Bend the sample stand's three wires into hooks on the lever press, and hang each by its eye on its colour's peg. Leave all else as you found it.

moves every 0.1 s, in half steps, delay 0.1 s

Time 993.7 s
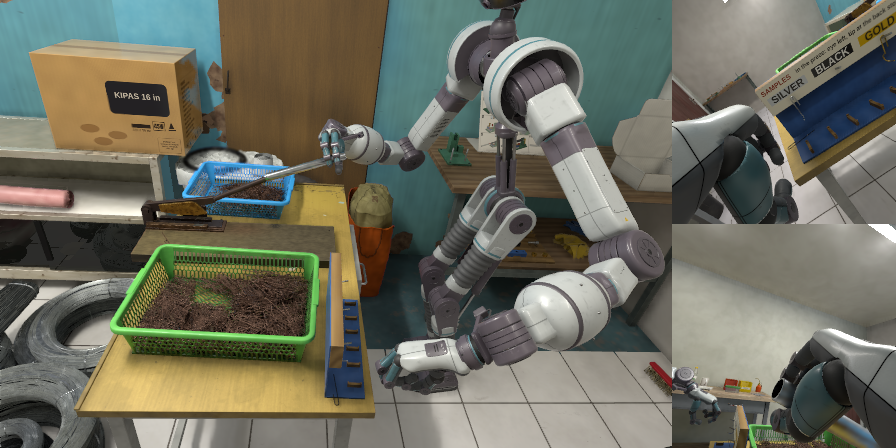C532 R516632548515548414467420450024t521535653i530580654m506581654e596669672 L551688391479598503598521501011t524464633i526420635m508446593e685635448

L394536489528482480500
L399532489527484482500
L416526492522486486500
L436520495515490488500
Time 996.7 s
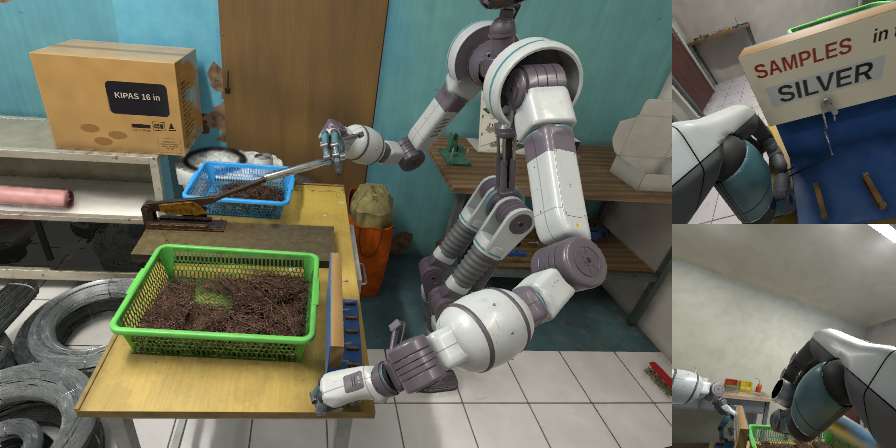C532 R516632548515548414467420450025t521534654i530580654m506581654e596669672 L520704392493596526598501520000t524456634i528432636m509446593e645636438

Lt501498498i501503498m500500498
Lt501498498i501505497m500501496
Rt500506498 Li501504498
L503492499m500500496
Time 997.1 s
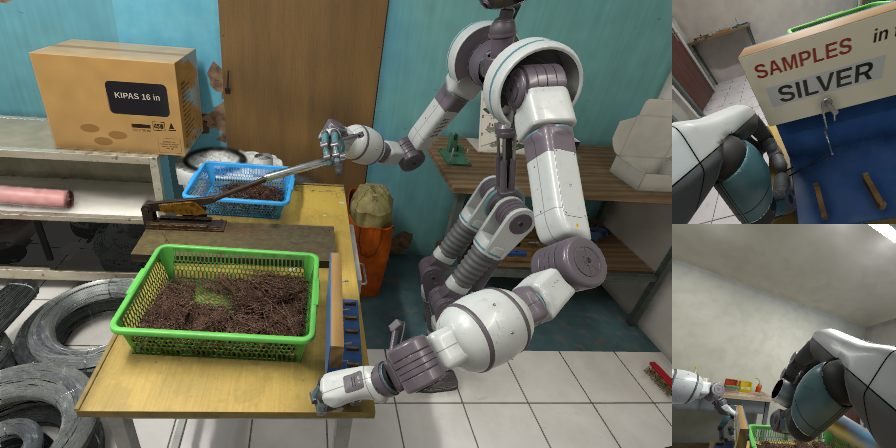C532 R516632548515548414467420450025t521534654i530580654m506581654e596669672 L520704392493596526598501520000t524456633i528432635m509446590e645636438

L508476496m500500496
L526466491
L551472486m500500496
L571482488
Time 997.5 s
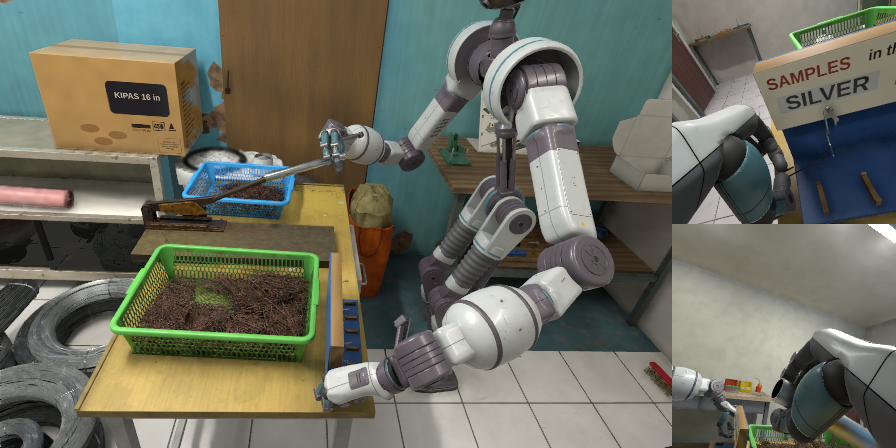C532 R516632548515548414467420450024t522536653i530580654m506581654e596669672 L524700391493596526598501520000t524456633i528432635m509446586e648634437

Rt499504500 L576484491
L567482494m500499498
L554486495e549486499
L533490498
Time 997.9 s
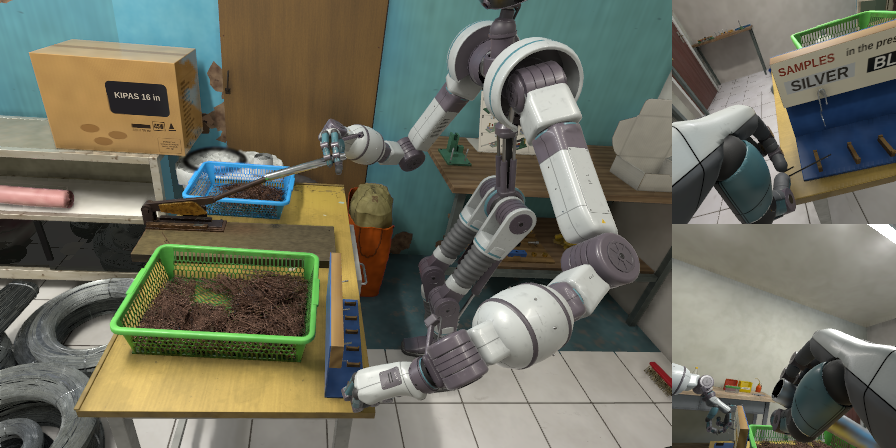C532 R516632548515548414467420450025t521535653i530580654m506581654e596669672 L538696389493596525598502520000t524456633i528432635m509446582e661632437

L514496500
Rt500504499
hold
hold
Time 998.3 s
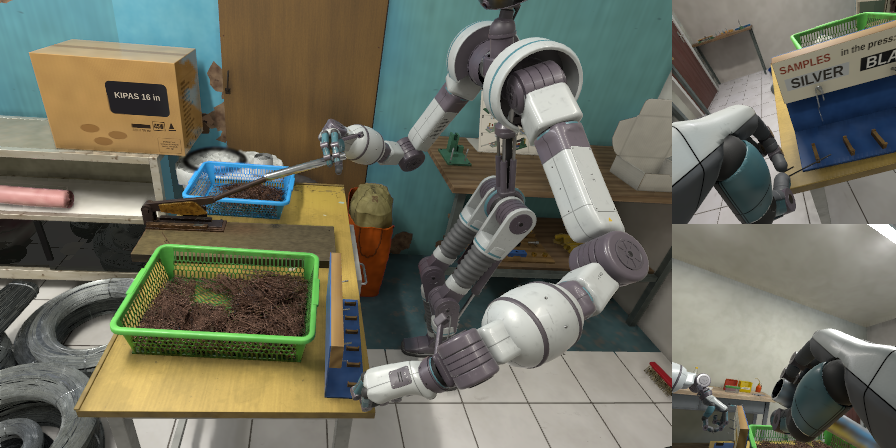C532 R516632548515548414467420450024t521535653i530580654m506581654e596669672 L541695389493596526598502520000t524456633i528432635m509445582e666630437

L511478505501502498500
L523456513501504498500
L534430521499508497500
L540418527499508497500
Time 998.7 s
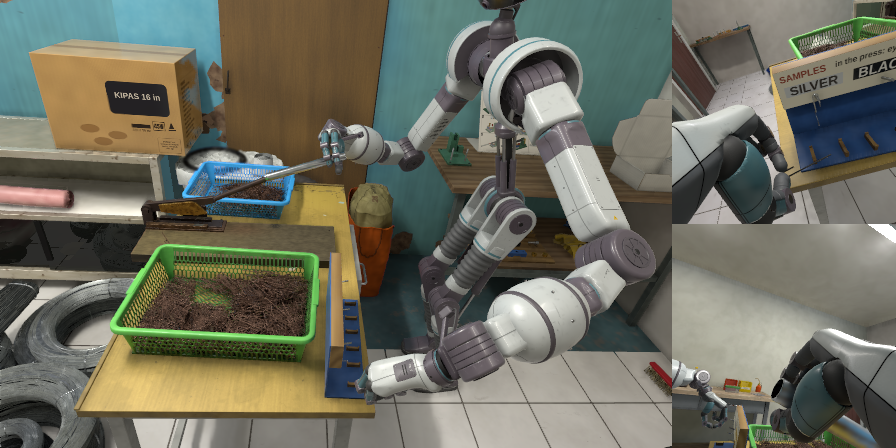C532 R516632548515548414467420450025t521535653i530580654m506581654e596669672 L544690391494596526598501518000t524456633i528432635m509445582e668629436

L532404534500506500500
L523402545502504501500
L503402553499502504500
L484404559498498506500
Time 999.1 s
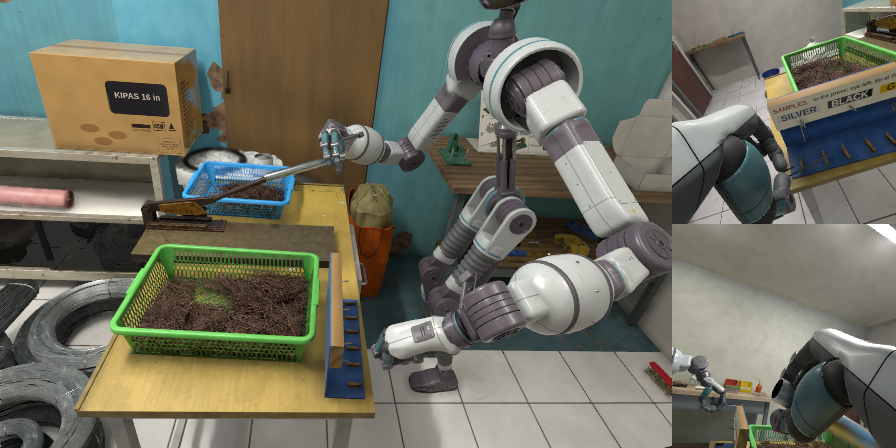C532 R516632548515548414467420450025t521535653i530580654m506581654e596669672 L550671398495597525599501514000t524456633i528432635m509445582e678623436

L468412568499494509500
L459418571500492510500
Rt500505499 L451430573500492510500
L443440577499494509500e485494490
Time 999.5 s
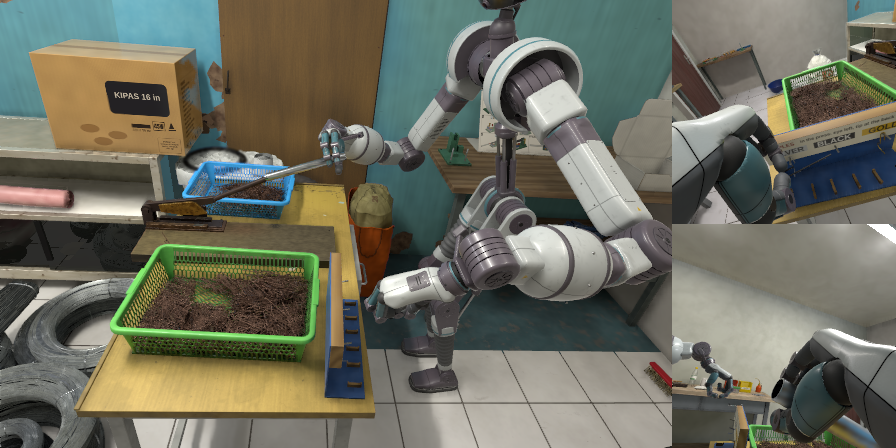C532 R516632548515548414467420450025t521535653i530580654m506581654e596669672 L543653412488596523598508519000t524456633i528432635m509445582e682622437

L435456582499496509500e475496488
L427468583498496511500e466498486
L424486584500496510500
L422494583500498510500
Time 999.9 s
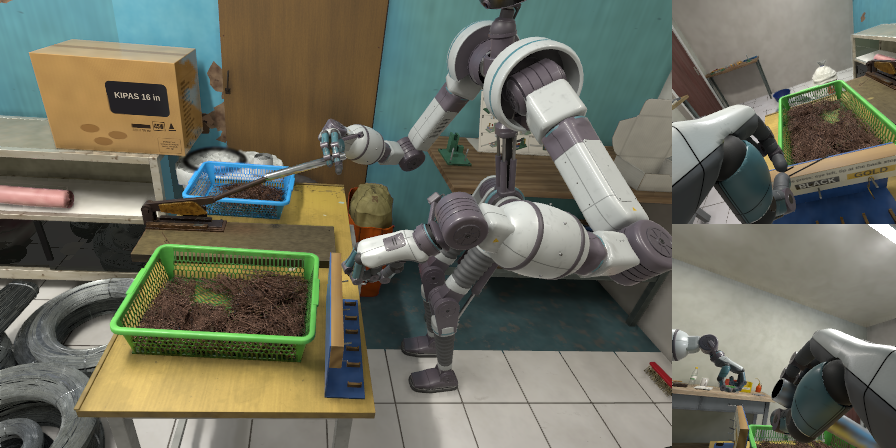C532 R516632548515548414467420450024t521536653i530580654m506581654e596669672 L529645428481596521597514522000t524456633i528432635m509445582e676621435

L421498581499498509500
L421498581499498509500
Rt500504500 L418498582499498509500
L419502583499498509500
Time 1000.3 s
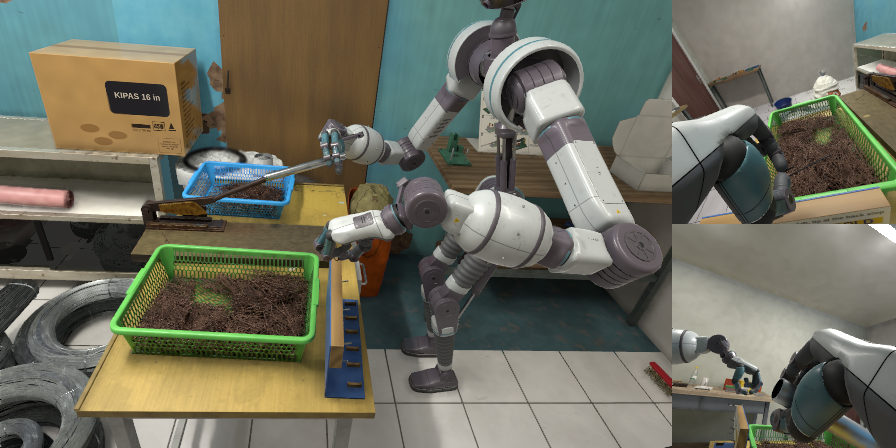C532 R516632548515548414467420450024t521536653i530580654m506581654e596669672 L513644445476595520595519523000t524456633i528432635m509445582e665622432

L419500583499498509500
Rt500505499 L419500583499498509500
L418500582499498509500
L418502582499498509500
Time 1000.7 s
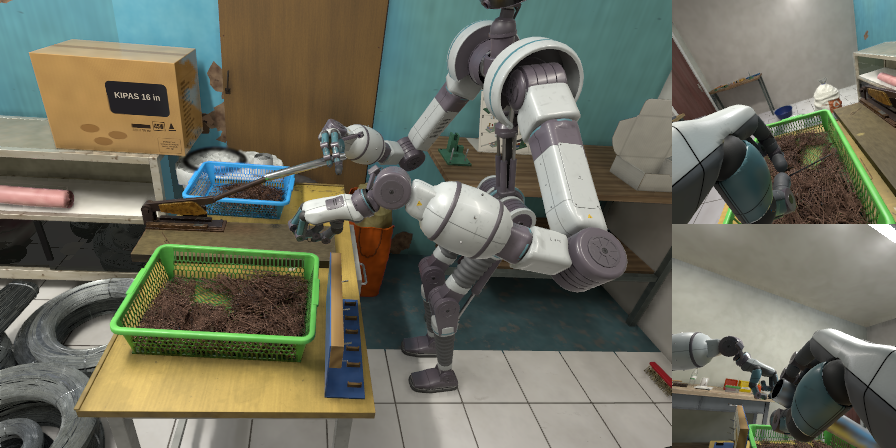C532 R516632548515548414467420450025t521535654i530580654m506581654e596669672 L497644462471594519594524525000t524456633i528432635m509445582e649626432

Rt500505499 L416504581499498509500
L416506581500500507500
L414510577500500507500
L413514574
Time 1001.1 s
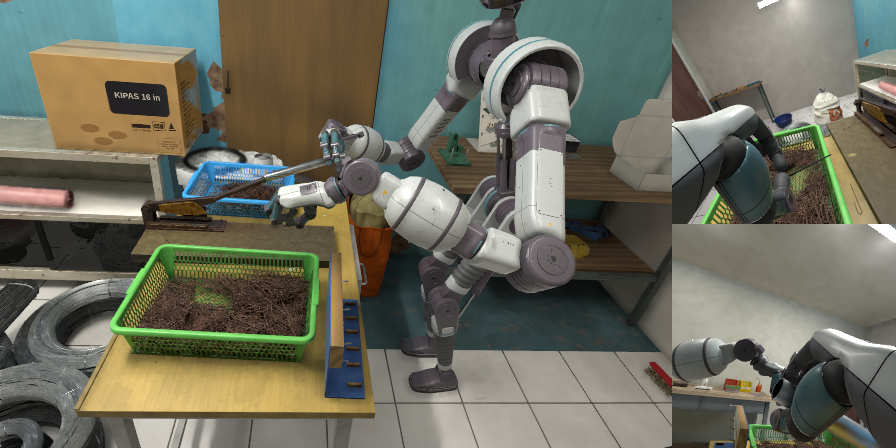C532 R516632548515548414467420450024t521535653i530580654m506581654e596669672 L480645478467592518592528525000t524456633i528432635m509445582e630637440

L412520573498500503500
L410522569498500503500
L409530564
L408534561
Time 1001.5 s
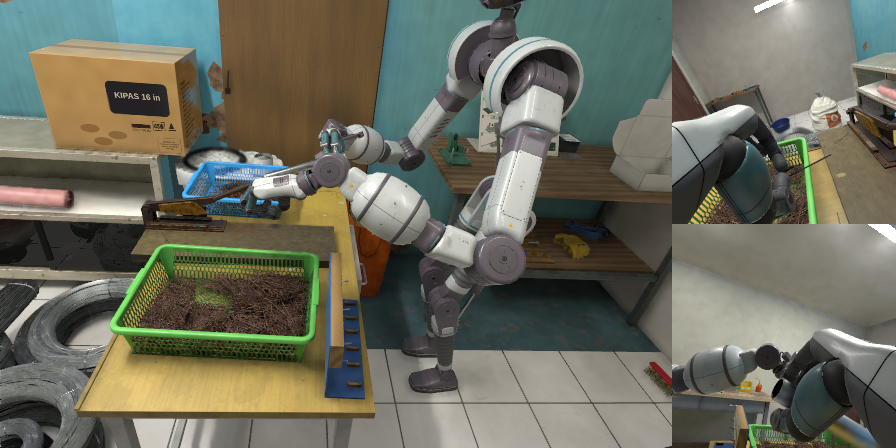C532 R516632548515548414467420450024t522536653i530580654m506581654e596669672 L462649492465592518592530525000t524456633i528432635m509445582e610646453

L407540558498500499500
L408542554
L408546551498500499500
L407550548499502497500
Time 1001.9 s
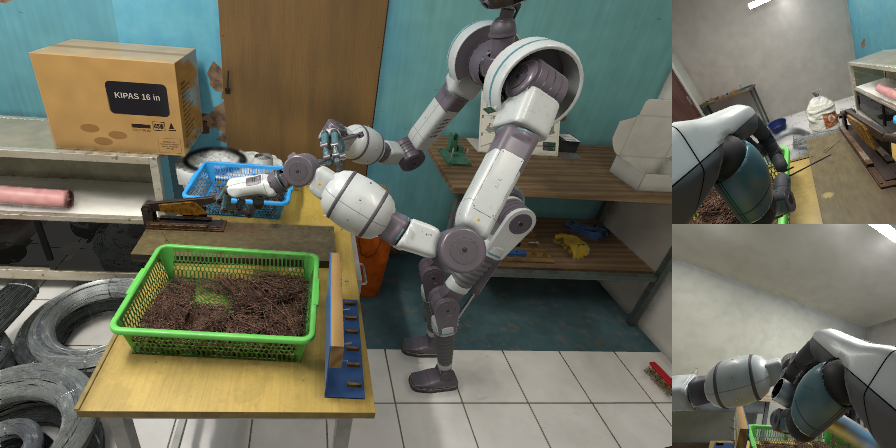C532 R516632548515548414467420450024t522536653i530580654m506581654e596669672 L443657504466592517592529525000t524456633i528432635m509445582e593649467

L406552545498502496500e420490561
L406552545498502496500e421484560
L409556542
L412560537499500497500
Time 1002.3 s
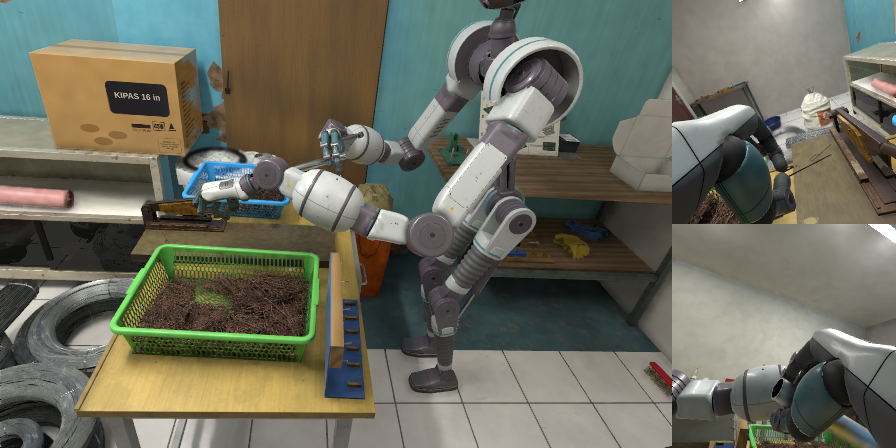C532 R516632548515548414467420450024t522536653i530580654m506581654e596669672 L424667513469594517594526523000t524456633i528433635m509445582e576647480

Rt499504499 L423566525
L438568513
L457562502
L471546500
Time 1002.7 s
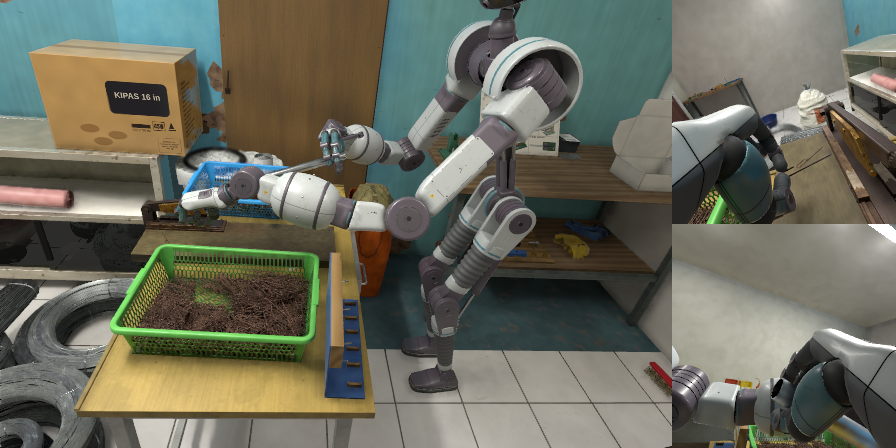C532 R516632548515548414467420450024t521535653i530580654m506581654e596669672 L409679518471594517594525523000t524456633i528432635m509445582e564643492

L487526498
L496512499
hold
hold
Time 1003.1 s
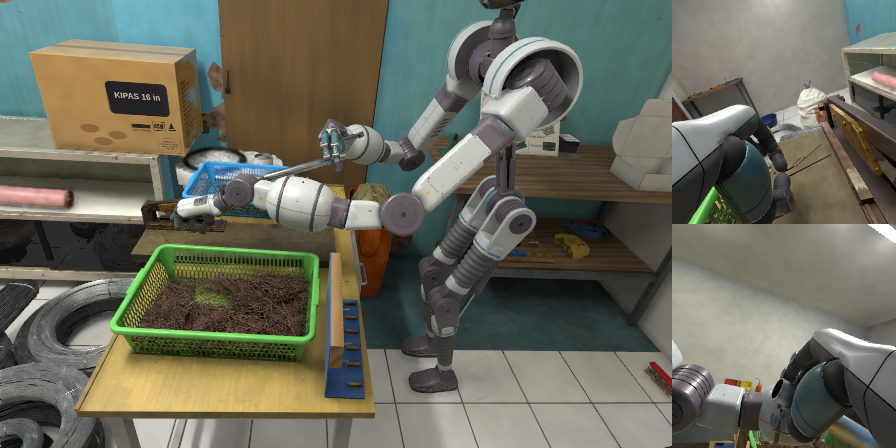C532 R516632548515548414467420450025t521535653i530580654m506581654e596669672 L406684518470594517594526523000t524456633i528433635m509445582e561642496

Rt500505499
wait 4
L493506507498504492500
L484516516497508483500
L474520528495514475500
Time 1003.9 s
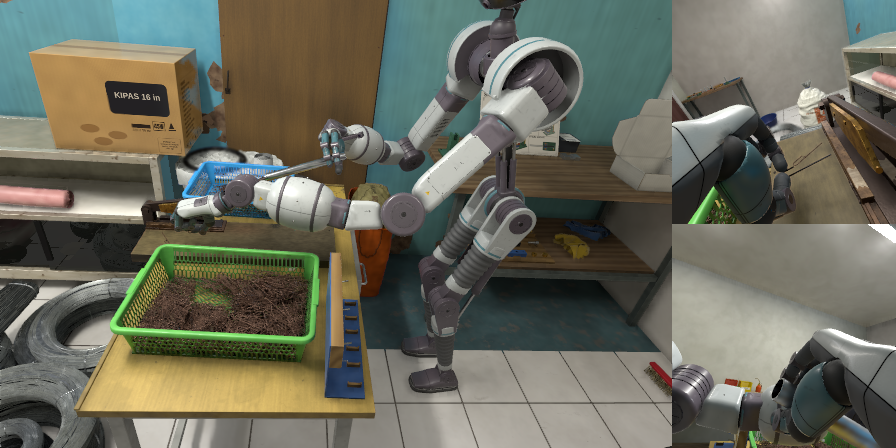C532 R516632548515548414467420450024t521536653i530580654m506581654e596669672 L406685519472594517594524522000t524456633i528433635m509445582e560642496

L472528534496516471500
L473522547496514473500
L480522551496510478500
L487516554497506486500
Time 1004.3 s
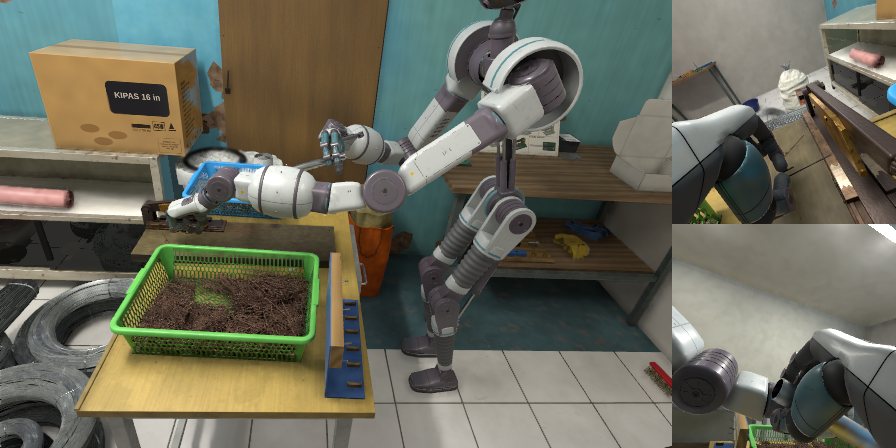C532 R516632548515548414467420450024t521536653i530580654m506581654e596669672 L402690526491598516599507512000t524456633i528433635m509445582e546629505

L494510549
L498510535
L499510523
L499504512
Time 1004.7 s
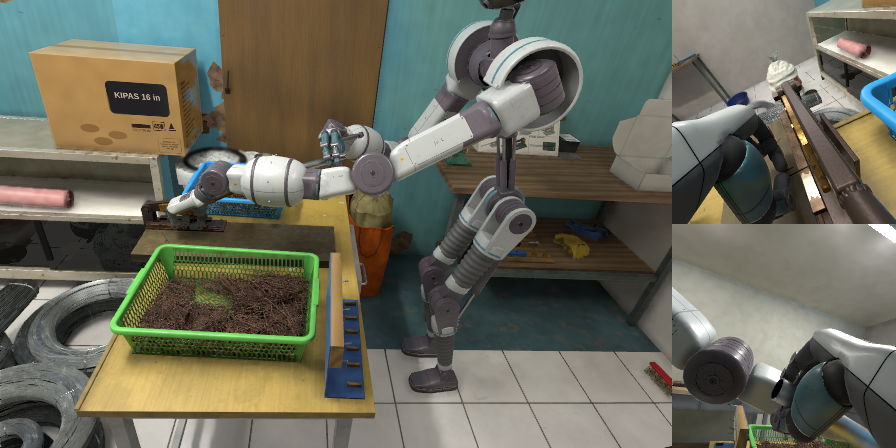C532 R516632548515548414467420450024t521536653i530580654m506581654e596669672 L401693536498599516600501509000t524456633i528433635m509445582e540623514

L499500504
hold
hold
hold
L499500502
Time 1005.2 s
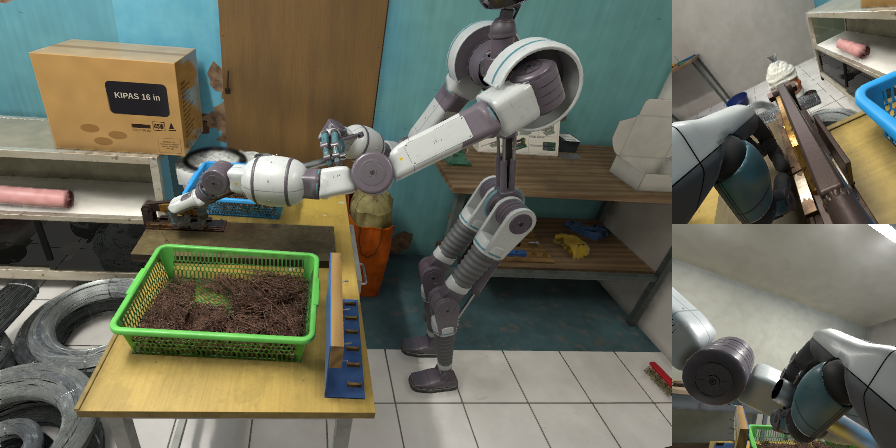C532 R516632548515548414467420450024t521536653i530580654m506581654e596669672 L400693537498599516600501510000t524456633i528433635m509445582e540624515

hold
L501500503
hold
hold
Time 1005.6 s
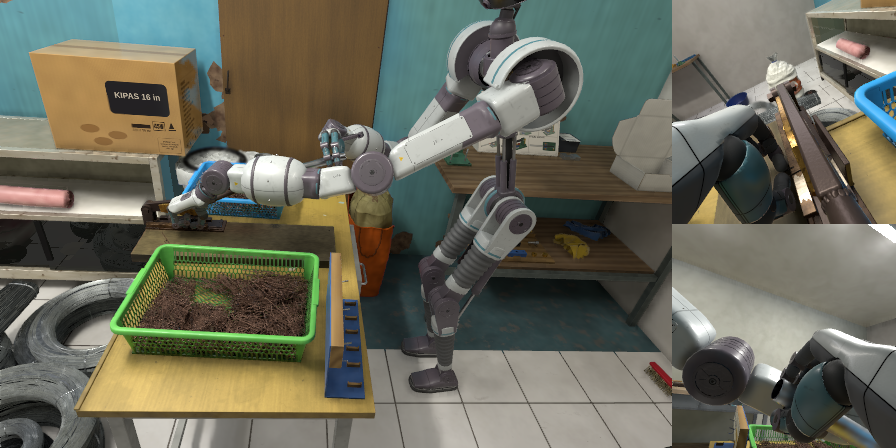C532 R516632548515548414467420450024t521536653i530580654m506581654e596669672 L400693537497599516600501510000t524456633i528433635m509445582e540623515

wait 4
L499498502
Rt500504500
hold
hold
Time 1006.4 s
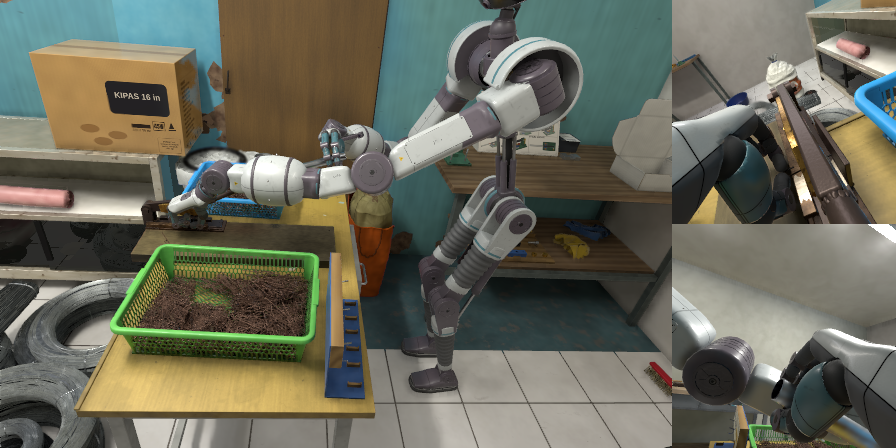C532 R516632548515548414467420450025t521535654i530580654m506581654e596669672 L400693537497599516600501510000t524456633i528433635m509445582e540623515

Rt500505499
Li500503499m500500499
R502504501502500501500t500506499 Lt500499500i500501500
R504514501502500504500 Lt500501500i500499500m500500501
R510530500503500507500 Lm500500501
